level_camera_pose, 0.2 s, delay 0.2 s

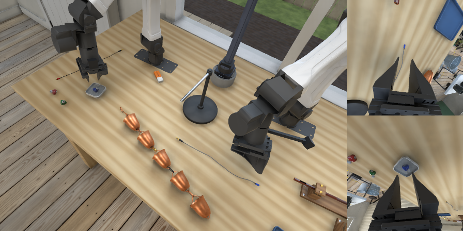R -270 611 588, 0 96 -26, 90 12 43, 33. L 289 599 245, -1 93 -38, -44 -34 -83, 30. Camera 672, 4 82 57, 100 -5 0
R432653397500596474590512543033 L572650311499593462456466417030

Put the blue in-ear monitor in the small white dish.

R433643400499597474590512543033
